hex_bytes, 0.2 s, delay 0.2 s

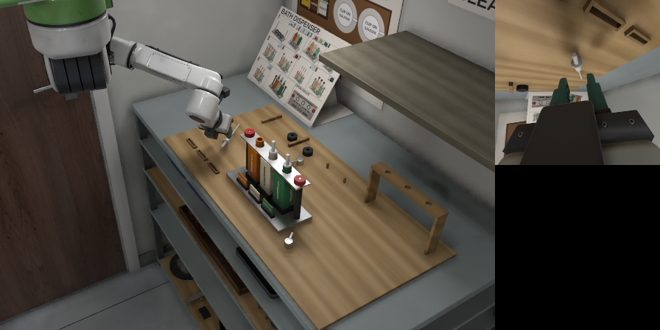R -72 875 1299, 21 76 61, -94 0 33, 31. Base. Camera 950, 0 61 79, 100 0 0

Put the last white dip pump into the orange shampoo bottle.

88D80C8A4800800800AA9800800800
